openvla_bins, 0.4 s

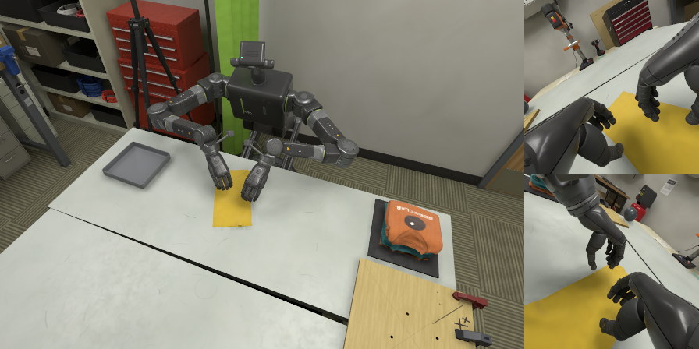R -150 31 1295, 13 67 73, 42 63 -66, 36, tips 15 21 125, 21 72 125, 4 72 126, -13 73 122, -27 75 109. L -60 77 1251, -26 72 65, 40 -53 75, 36, tips 15 -21 124, 21 -72 125, 4 -72 126, -12 -73 121, -28 -75 110. Base. Camera 1026, 2 -68 -73

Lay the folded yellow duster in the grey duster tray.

109 147 115 126 155 143 96 128 128 128 128 128 128 128 128 128 128 128 128 128 128 128 121 118 145 144 108 103 97 128 128 128 128 128 128 128 128 128 128 128 128 128 128 128 128 128 128
